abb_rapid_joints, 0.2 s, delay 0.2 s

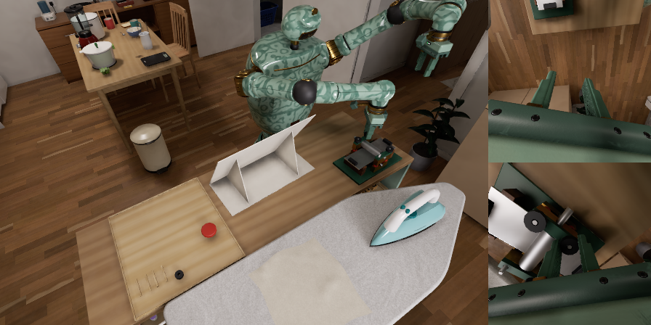R joints 118 -9 -104 63 -99 100 165, 518 95 108, 0 0 -100, -81 59 0, 26. L joints 153 39 -121 74 -102 131 -127, 525 303 334, -1 -1 -100, -95 32 0, 42. Torso joints 240. Base. Camera 1047 -766 889, -62 31 -72, 50 86 -6
T_ROB_R: MoveAbsJ [117.8,-9.2,-104.0,63.1,-99.2,99.6,164.8], vmax, fine, tool0;
T_ROB_R: g_MoveTo 26.3;
T_ROB_L: MoveAbsJ [152.6,39.0,-121.1,74.5,-102.2,131.0,-127.0], vmax, fine, tool0;
T_ROB_L: g_MoveTo 41.9;
Set_torso [240.0];
Set_base [0.0,0.0,0.0];

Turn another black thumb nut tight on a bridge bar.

T_ROB_R: MoveAbsJ [117.9,-9.4,-104.1,63.1,-98.9,99.6,159.7], vmax, fine, tool0;
T_ROB_R: g_MoveTo 37.3;
